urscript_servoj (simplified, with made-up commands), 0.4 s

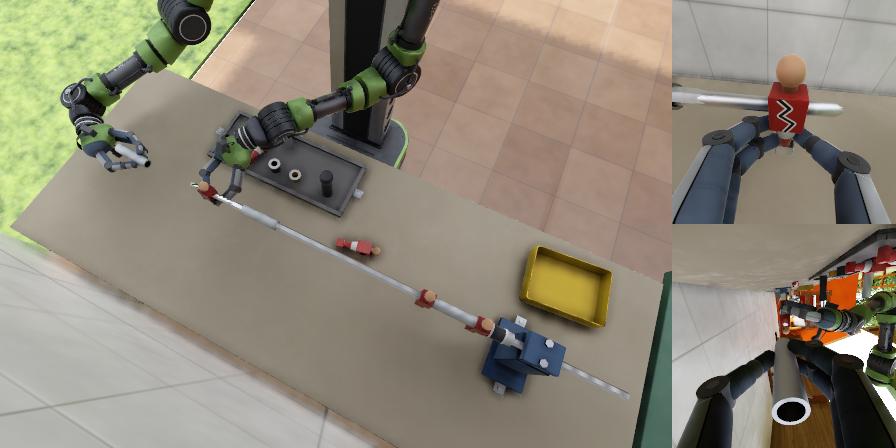R joints 30 34 46 -88 79 -10, 651 -282 126, 1 100 0, -100 1 0, 12, tips 0 -16 144, 12 12 146, -12 14 147. L joints -32 5 96 20 -28 83, 644 -72 95, 94 0 -34, 0 -100 0, 13, tips 0 17 145, 12 -15 147, -12 -10 147. Torso joints 574. Base. Camera 838 361 889, -31 -16 -94, -45 89 -1
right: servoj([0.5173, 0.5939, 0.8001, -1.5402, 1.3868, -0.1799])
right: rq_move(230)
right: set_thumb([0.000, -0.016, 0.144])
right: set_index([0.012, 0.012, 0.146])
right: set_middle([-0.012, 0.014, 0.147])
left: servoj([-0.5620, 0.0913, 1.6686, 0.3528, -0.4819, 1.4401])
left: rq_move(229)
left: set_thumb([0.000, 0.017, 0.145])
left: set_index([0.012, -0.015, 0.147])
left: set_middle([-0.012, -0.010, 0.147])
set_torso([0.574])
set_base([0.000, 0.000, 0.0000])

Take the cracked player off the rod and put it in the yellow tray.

right: servoj([0.5170, 0.5932, 0.8015, -1.5404, 1.3865, -0.1793])
right: rq_move(255)
right: set_thumb([0.000, -0.005, 0.140])
right: set_index([0.012, 0.004, 0.143])
right: set_middle([-0.012, 0.001, 0.142])
left: servoj([-0.6856, 0.1921, 1.5421, 0.1091, -0.4284, 1.6884])
left: rq_move(255)
left: set_thumb([0.000, 0.003, 0.140])
left: set_index([0.012, -0.004, 0.142])
left: set_middle([-0.012, 0.000, 0.142])
set_base([0.000, 0.000, 0.0001])
